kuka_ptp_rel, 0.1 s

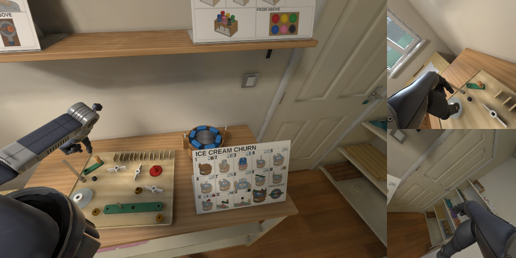R joints 105 83 -59 139 57 -85 43, 357 -401 1280, 26 -33 -91, 89 -29 36, 96, tips 15 -12 123, 21 106 124, 4 106 125, -13 107 122, -28 104 102. L joints 86 80 -93 90 44 -97 103, 374 578 1082, 0 0 -100, 18 -98 0, 14, tips 15 -26 125, 15 -67 125, 6 -44 74, -10 -40 66, -22 -39 60. Torso joints 733. Base. Camera 111 23 1598, 69 20 -69, 28 -96 0

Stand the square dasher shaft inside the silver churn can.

R: PTP_REL {A1 -0.12, A2 0.16, A3 0.17, A4 -0.11, A5 0.17, A6 -0.09, A7 0.03}
L: PTP_REL {A1 1.46, A2 0.41, A3 0.20, A4 -2.44, A5 0.44, A6 1.34, A7 -1.71}
L: GRIP(14.4)
SET_torso({t1 -0.8})
